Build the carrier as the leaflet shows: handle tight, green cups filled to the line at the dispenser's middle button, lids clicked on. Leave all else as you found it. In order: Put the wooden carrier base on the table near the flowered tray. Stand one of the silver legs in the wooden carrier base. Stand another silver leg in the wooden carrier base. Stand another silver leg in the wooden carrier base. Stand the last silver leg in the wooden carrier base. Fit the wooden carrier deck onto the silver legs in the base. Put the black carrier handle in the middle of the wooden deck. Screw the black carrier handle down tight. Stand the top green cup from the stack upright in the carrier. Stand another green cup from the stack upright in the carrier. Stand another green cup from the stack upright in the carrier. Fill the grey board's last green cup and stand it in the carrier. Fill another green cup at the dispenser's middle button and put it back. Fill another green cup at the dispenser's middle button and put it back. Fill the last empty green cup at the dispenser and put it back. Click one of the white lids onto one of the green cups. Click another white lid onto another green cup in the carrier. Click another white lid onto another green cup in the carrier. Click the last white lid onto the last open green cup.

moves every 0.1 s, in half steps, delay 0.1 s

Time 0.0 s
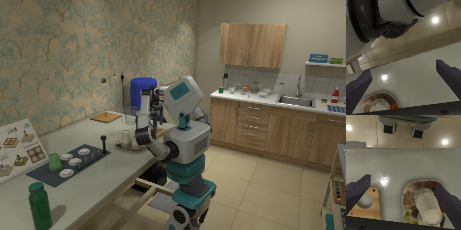C520 R470673660500600500440500420128e527620707 L463662594500600500440500420128e467629527

hold
R500494500 L500494500
R500482500e500482500 L500482500e500482500
R500470500e500468500 L500470500e498468500
R500470500e500466502 L500470500e498466498
R500482500e500478502 L500482500e500480498
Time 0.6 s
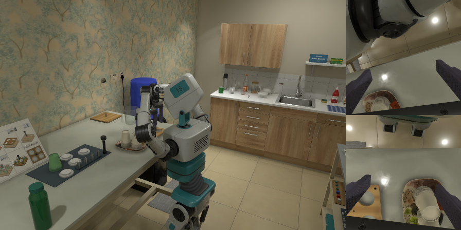C520 R470668660500600500440500420128e527616706 L464657594500600500440500420128e467625528

hold
hold
hold
hold
R497494514497506504483 L502496502506492501483
R494488531495512507466 L501494506514482503466
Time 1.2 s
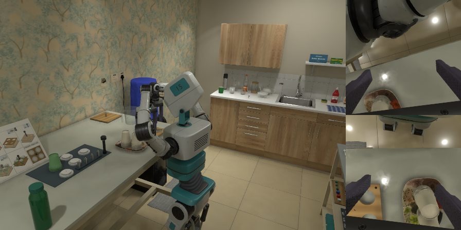C520 R470667660500600500440500420128e527613707 L463655594500600500440500420128e467623527

R490484555490520510500 L500490510524468504500
R489480573488528512460 L500488512531458506460
R489478594483538515480 L496486511540448505463
R491478606480544519481e573522566 L488486512546442502467
R493484615478548518500e580526563 L474496511551442499500
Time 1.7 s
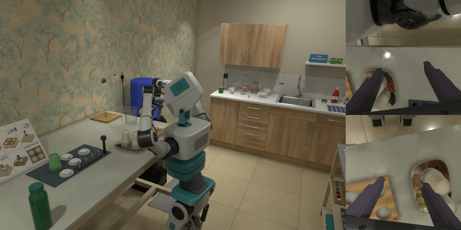C520 R467662677488599491424485436076e538616719 L463653596492597524469520407076e471631519

R495486615478552518483 L455510514553442499483
R497488615476554518500 L428532526551444499500
R497488615476558518500 L409544540549448499500e429608487
R496488613474560518500 L408532560547456496500
R497488607474558518500 L414514572548464494500
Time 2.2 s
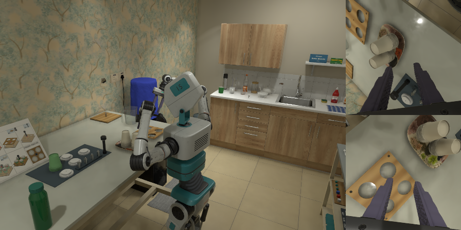C520 R466658708463591481409461486042e559626735 L448658603471577558517563424042e461657509

R498484609472562519500e562534519 L417490578552466483500
R496476613466568520500e557530512 L418468583558464470500
R493472615462570519500e545528510 L419458575556464459500e442538550
R493470615458570519500e531524510 L420454561551464452500e468520531
R495472617455568514500e517516507 L415454552548464446500e465514538
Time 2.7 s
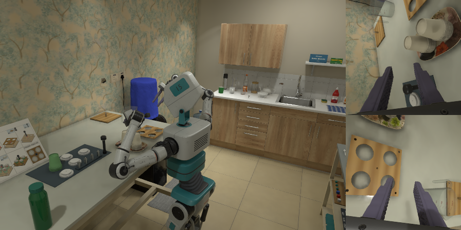C520 R465653739438577486429452552042e574635740 L426654624462550578552581473042e434676524

R495480619452566509500 L403462552548464438500
R501494620453560504500 L389474551545462431500
R511508618454552496500 L382486548542460428500
R522516602463540493500 L389498541534462435500
R529516585473530493500 L403508531526466446500
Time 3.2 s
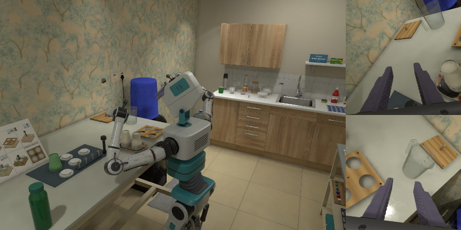C520 R466650771428569494477484596042e573638743 L400645639461539583589537525042e423680539

R530508560485520495500 L427512521518474459500
R523502539492514497500 L449512511511480472500
R514502521496508497500 L471510503505488485500
R505500507 L488506500
L496502497500498500500
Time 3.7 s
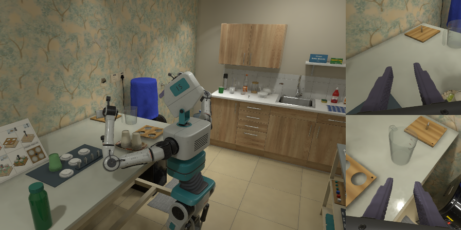C520 R473652786429571496494500600042e569639744 L383647645458541581589500546042e418681548

L498502498
hold
hold
B499500502
B495500513
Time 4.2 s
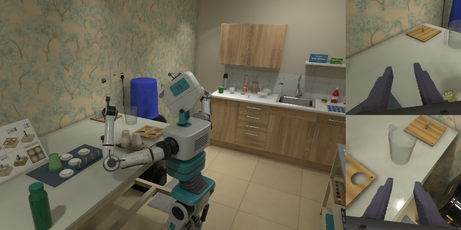C520 R473652786430571496494500600042e569639743 L382647645457541580588500547042e418681548

B489500531
R499498496 L501498494 B482499547
B478499557
R498498498e501494496 L501498496 B477499558
R500500500e503494496 L500500500 B480499553
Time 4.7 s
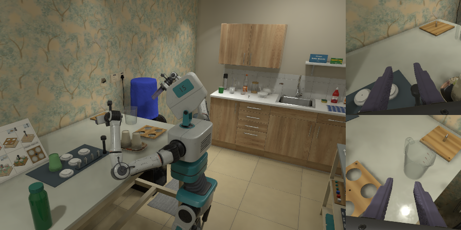C520 R455652770431571485479500598042e558639743 L387647616445541573580500560042e434681529

B485499540
B492500523
R501502504 L499502506 B498500508
R501502504 B501500507
L499500504 B501500516
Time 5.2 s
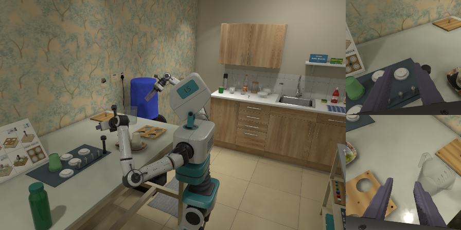C520 R444652758433571479469500595042e549638741 L393647598438541567573500568042e453681513

B500500527
R499498496 B500500536
R496500497 L499500496 B500500544
B500500551
B499500558
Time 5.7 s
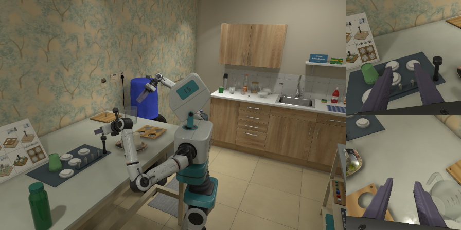C520 R426652744436571470457500590042e534638740 L396647578430541558564500577042e464681504

B499500564
R500498498 L502500498 B500500569
B500500573
B500500577
B500500580
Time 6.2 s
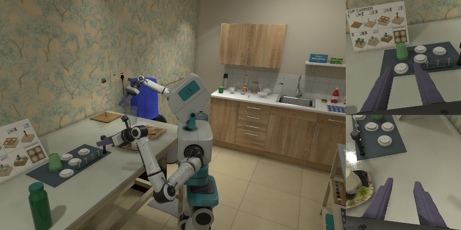C520 R397652708446571455435500576042e503638733 L410647541417541538542500591042e494681486

B500500581
R500500500 L500500498 B500500581
B500500580
B500500578
B500500575
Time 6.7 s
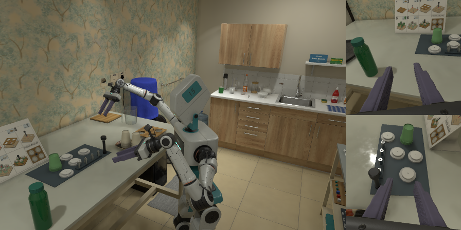C520 R375652658463571440415500553042e469638714 L439647502409541511513500599042e535681476

L500500502 B500500571
B500500566
B500500560
B500500553
R500500502 B500500546
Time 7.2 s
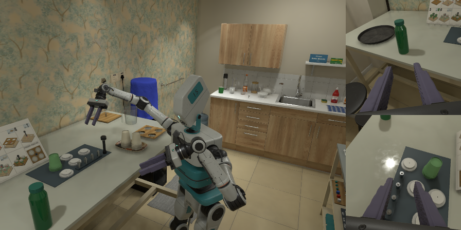C520 R369652613479571433405500530042e445638690 L470647479410541488487500599042e571681478

L498500502 B500500539
B500500530
R500500502 B500500521
R499500504 L498500502 B500500512
R499500504
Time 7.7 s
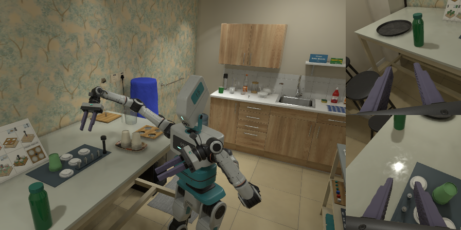C520 R370652592487571431402500519042e436638676 L487647471412541478475500597042e589681482

B497500502
B493500505
B488500510
B484500513
B479499516
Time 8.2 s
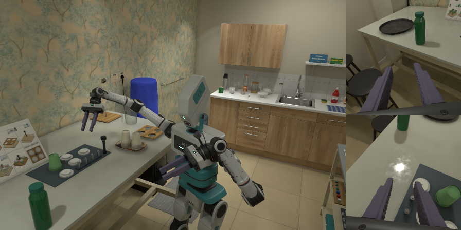C520 R374652591488571430401500516042e437638676 L492647472412541475473500596042e594681485

B475499519
B472499522
R502498500 B468500525
B464499529
L502500500 B460499532
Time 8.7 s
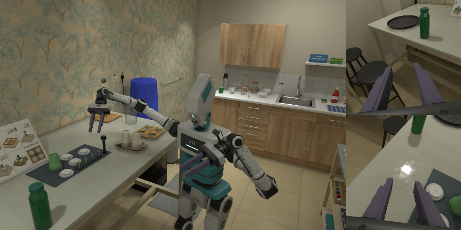C520 R387652587494571430400500508042e443638676 L515647478415541468465500594042e614681498

B457499534
R500500500 B453499536
B450498539
L502498500 B447498542
B444497544
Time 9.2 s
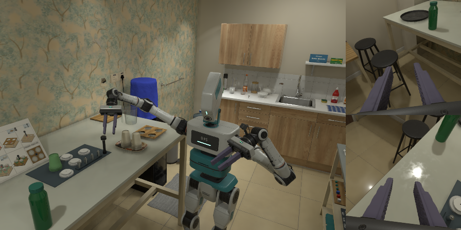C520 R411652582504571430400500494042e453638678 L553647492420541457453500588042e647681525

B441497546
B438497549
B436497551
R502498500 B434497552
L500500502 B433497553
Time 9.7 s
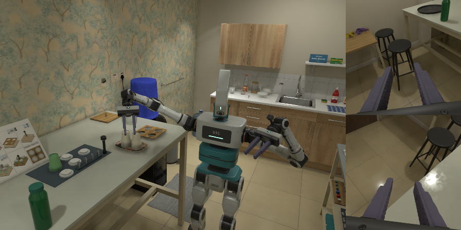C520 R443652581517571432403500476042e466638683 L599647519429541443437500578042e684681568

B431497554
B429496556
B427496557
B426496558
B426496558
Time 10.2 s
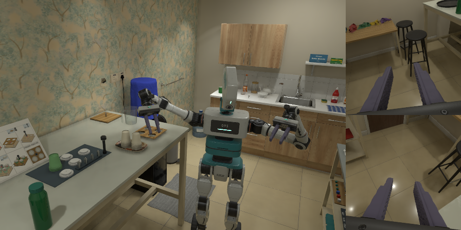C520 R480652588531571437410500456042e480638692 L645647560443541429422500563042e718681625

L500500500 B426496559
B425496559
B425496559
B426496559
B426496558
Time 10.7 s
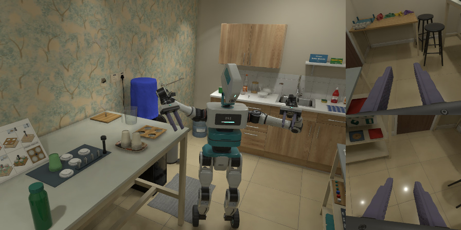C520 R516652603544571445422500437042e493638705 L684647613460541418410500544042e739681692

B426496558
B427496557
B429496556
B431497555
B432497554
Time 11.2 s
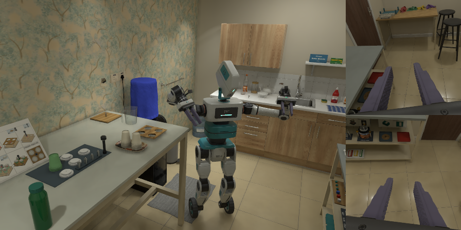C520 R546652625555571456438500422042e502638720 L708647672479541411403500523042e745681762

B434497552
B436497550
B438497549
B440497547
B443498545
